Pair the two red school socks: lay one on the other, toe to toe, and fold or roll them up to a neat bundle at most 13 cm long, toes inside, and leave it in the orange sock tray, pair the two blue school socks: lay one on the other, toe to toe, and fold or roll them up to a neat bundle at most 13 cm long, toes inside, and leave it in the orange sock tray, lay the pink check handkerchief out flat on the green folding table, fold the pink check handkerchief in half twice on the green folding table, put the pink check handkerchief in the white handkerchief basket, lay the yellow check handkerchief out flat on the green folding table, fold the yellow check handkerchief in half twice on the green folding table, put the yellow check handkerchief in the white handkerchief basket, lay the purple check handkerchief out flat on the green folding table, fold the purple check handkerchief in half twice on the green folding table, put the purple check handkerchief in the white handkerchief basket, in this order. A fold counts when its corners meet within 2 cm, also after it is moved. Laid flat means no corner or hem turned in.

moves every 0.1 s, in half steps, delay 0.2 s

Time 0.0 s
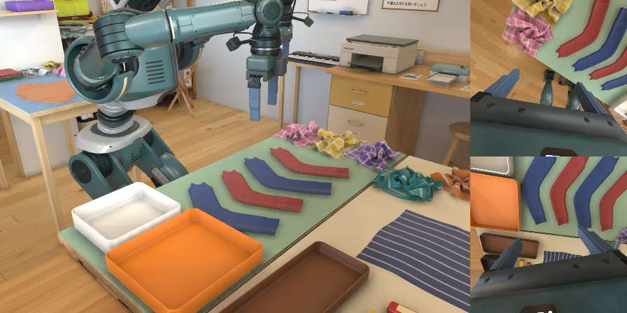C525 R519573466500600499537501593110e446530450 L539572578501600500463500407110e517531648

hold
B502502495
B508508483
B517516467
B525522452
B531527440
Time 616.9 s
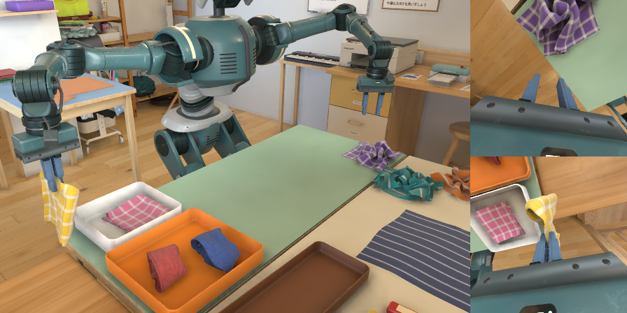C525 R410603431500600499431499427004e394551505 L620614579500600500400500506035e606542650

R502514500
R502518500
R502522500
R504522501500500498500
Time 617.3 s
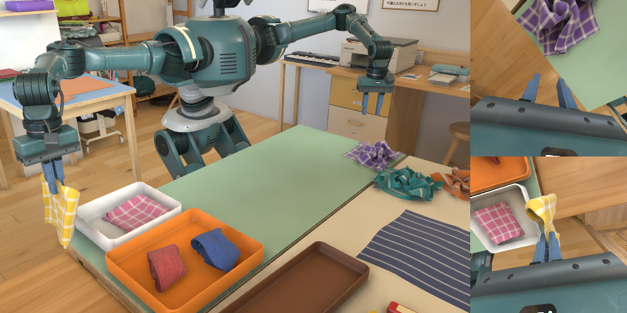C525 R410605431500600499431499427004e394551505 L620614579500600500400500506035e606542650

R505522503
R505520503
R505516505
R505514505
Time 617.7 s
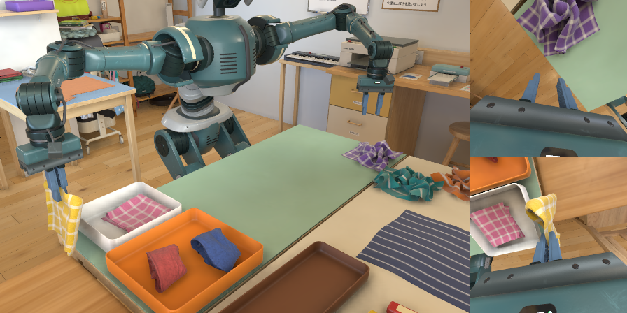C525 R410609431500600500431500427004e394551505 L620614579500600500400500506035e606542650

R508512508
R512510511
R513508516
R516508518
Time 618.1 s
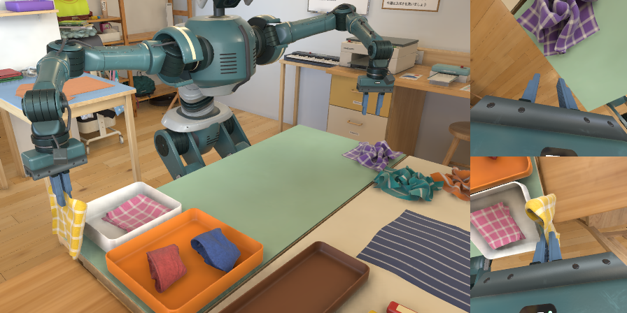C525 R412613433500600500431500427004e394551506 L620614579500600500400500506035e606542651

R518508519e491502510
R518506519
R516506517
R516508517500500502500
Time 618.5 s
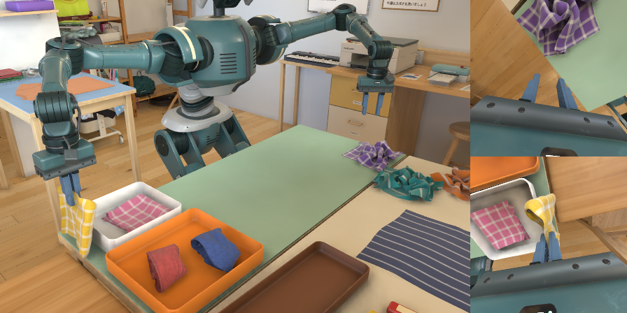C525 R415615436500600499431500427004e392550508 L620614579500600500400500506035e606542650

R516510517
R515510516498500501500
R515508516497500503500
R515508516
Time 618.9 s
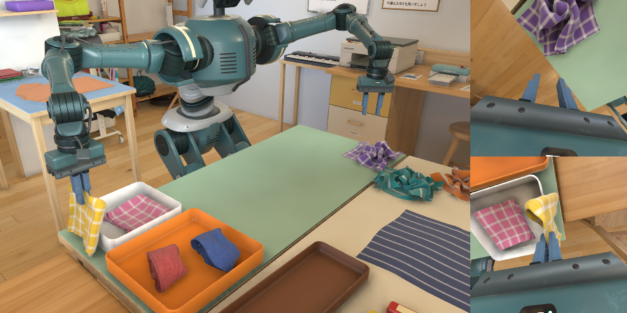C525 R419617440499600499432499427004e391549509 L620614579500600500400500506035e606542650

R516510517498500501500
R515510516498502501500
R515508514497502503500
R515510514497500503500
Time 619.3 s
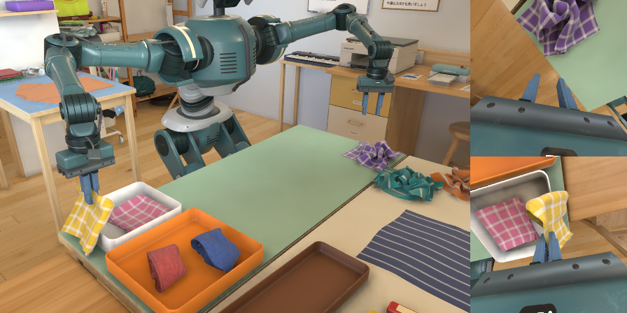C525 R422619444497600497432496427004e390548511 L620614579500600500400500506035e606542650

R515512516
R513512516498500501500
R513512516497500503500
R513512514497500503500
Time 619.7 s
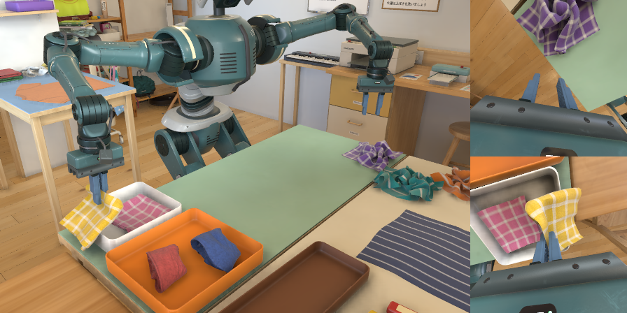C525 R425621447495600495432493427004e390547512 L620614579500600500400500506035e606542650

R515512514497500503500
R513514514497500503500
R513514514497500503500
R513514514497500503500
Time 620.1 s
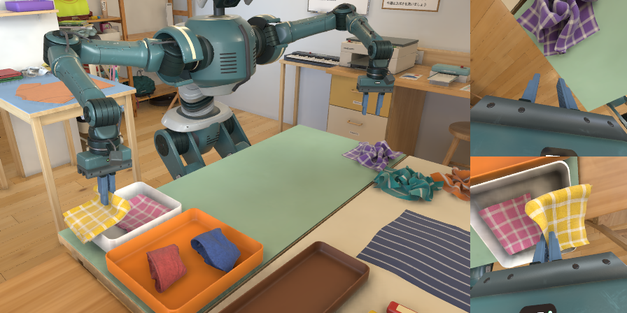C525 R428624450493599493432490428004e390546512 L620614579500600500400500506035e606542650

R513514514495500503500
R513514514495500503500
R513514514497500503500
R513516514497500503500
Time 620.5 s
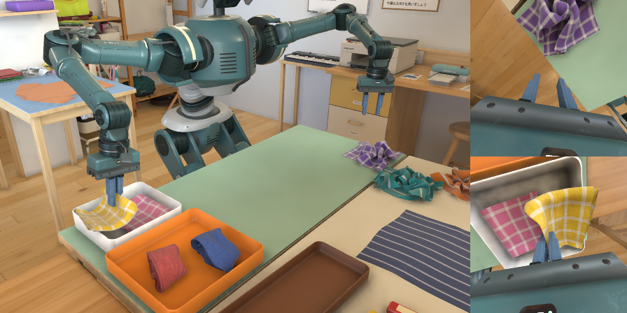C525 R431627453490599490432486428004e390546512 L620614579500600500400500506035e606542650

R513516514497500503500
R513514514495500503500
R513514514495500503500
R513514514497500503500
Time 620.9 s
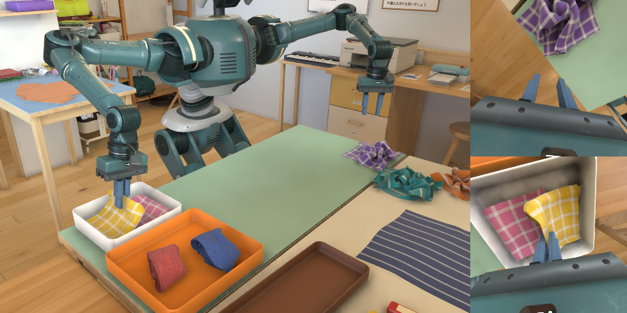C525 R433630456488598487433483428004e391546511 L620614579500600500400500506035e606542650

R511514513497500503500
R509514513497502503500
R510514511
R508512508498500501500
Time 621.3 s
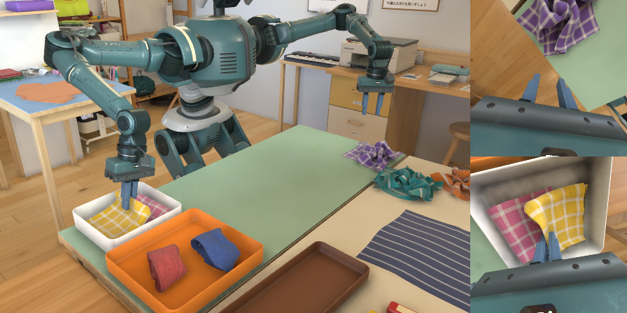C525 R437633459485598484433478429004e392546510 L620614579500600500400500506035e606542650

R506508508
R507506506500500502500
hold
hold
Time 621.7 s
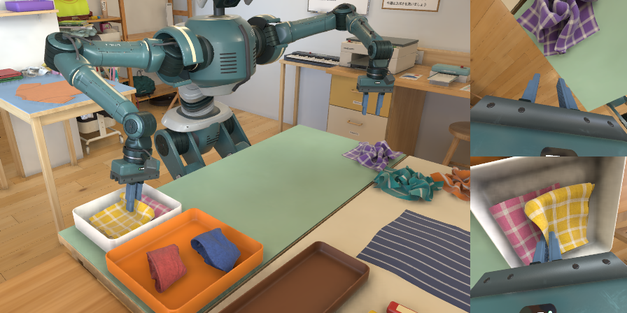C525 R438636461484597483433476429004e392547509 L620614579500600500400500506035e606542650

hold
hold
hold
hold
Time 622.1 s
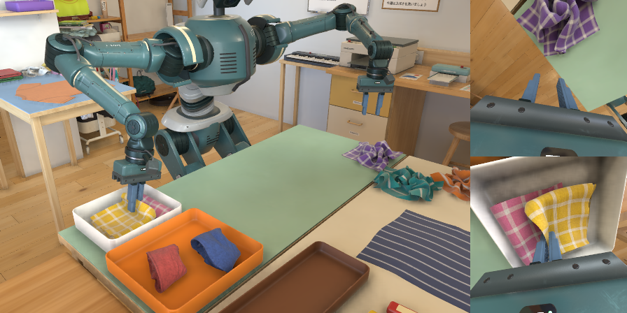C525 R439636461484597483433476429004e393548508 L620614579500600500400500506035e606542650

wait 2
R501500502500500500510
R505498505
R505498505
R505498505500500500507
R505500505
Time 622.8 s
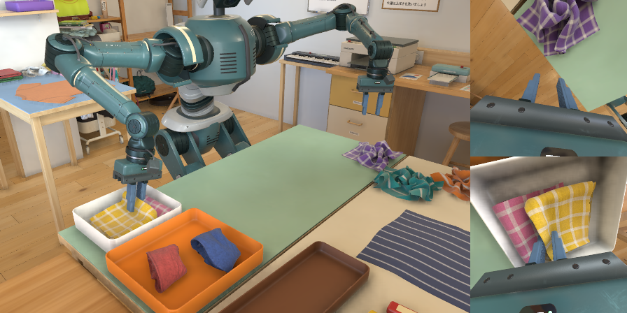C525 R439636462484597483433476429014e393548508 L620614579500600500400500506035e606542650

R505500505500500500507
R505500505
R505498505
R505498505502500499500
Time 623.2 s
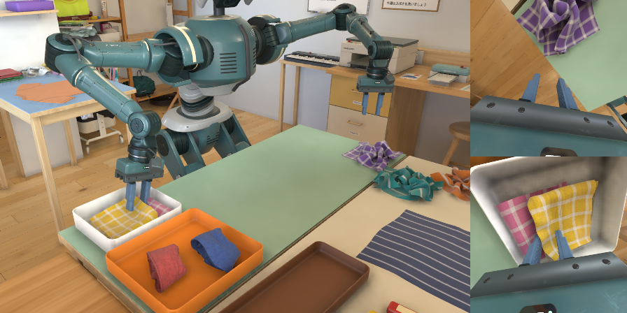C525 R440636463483597483433476429028e393548508 L620614579500600500400500506035e606542650

R505498503503500497500
R505496503506500493500
R505494505508500492496
R507492506511500490500
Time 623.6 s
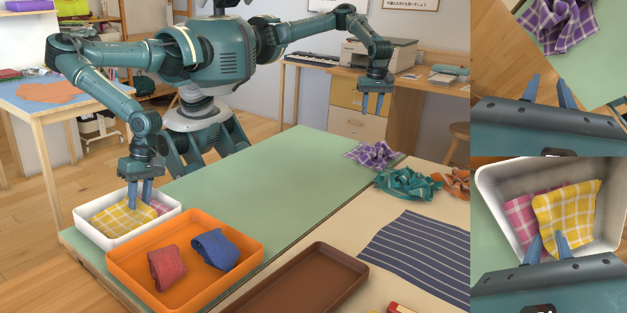C525 R441635464485598484433478429028e393548508 L620614579500600500400500506035e606542650

R508490508511500490496
R508488508511500490500
R508488510511500490500
R508486508511500490500
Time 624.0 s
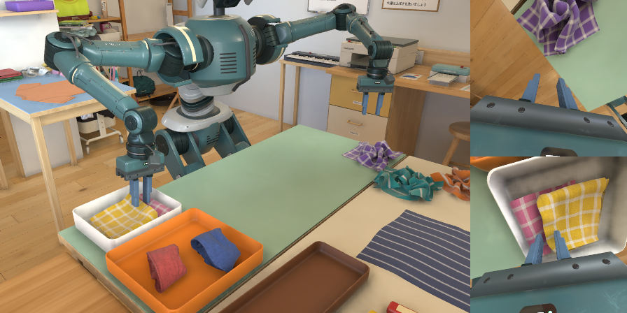C525 R443633466492599492432489428023e392547509 L620614579500600500400500506035e606542650

R509482506509500490500e494506509
R505476505506500493500
R501474502503500497497
R500470500
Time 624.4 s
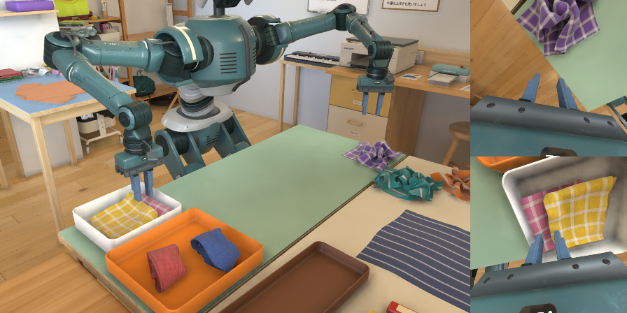C525 R445630467499600499432499427023e391547511 L620614579500600500400500506035e606542650

R500468498
R500472500
R502478500
R500488500
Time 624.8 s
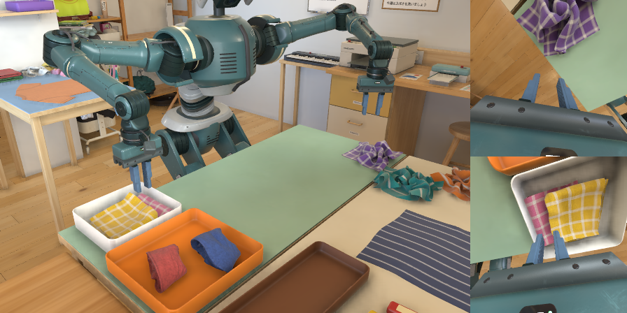C525 R445623467500600500432500427020e389546513 L620614579500600500400500506035e606542650

hold
hold
hold
R498500500500506500500
R497500497502512500503
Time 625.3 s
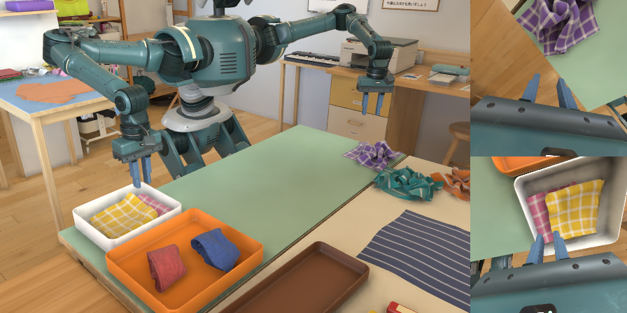C525 R445621467500600500432500427020e389545514 L620614579500600500400500506035e606542650

R495500495502516499500
R493500494502518499500
R491500494502520499500
R492498492503524497500
